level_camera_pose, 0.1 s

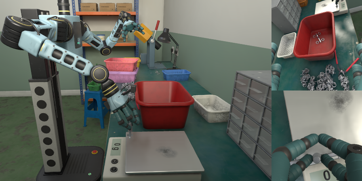R -11 354 679, 55 83 -10, -19 1 -98, 0, tips 19 -4 131, 19 9 130, -19 13 131, -19 -14 131. L -17 63 1342, 27 52 -81, -93 35 -9, 112, tips 19 66 131, 19 -66 131, -19 -66 131, -19 66 131. Camera 487, 0 32 95, 100 0 0
R497589420555583490481501402000t500500500i500500500m500500500r500500500 L496516586527552419407535491112t500500500i500500500m500500500r500500500

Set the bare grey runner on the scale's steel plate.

R501591405555583489480500402000t500501499i500497498m500493498r500505498 L496516585
